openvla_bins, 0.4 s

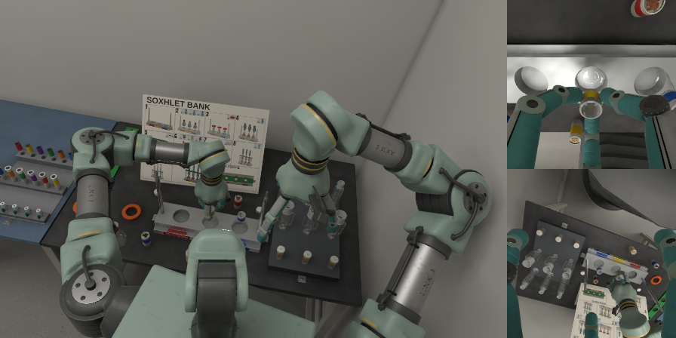R 77 89 711, -10 67 74, -95 -30 14, 142, tips 0 -82 147, 71 41 147, -71 41 147. L -130 125 1093, -10 67 74, 93 -21 31, 24, tips 0 19 146, 18 -10 146, -18 -9 146. Base. Camera 1008, 10 -67 -74

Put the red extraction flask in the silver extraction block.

128 128 128 128 128 128 255 128 128 128 128 128 128 128 128 128 124 113 107 128 128 128 62 128 132 128 130 126 128 125 126 128 128 128 128
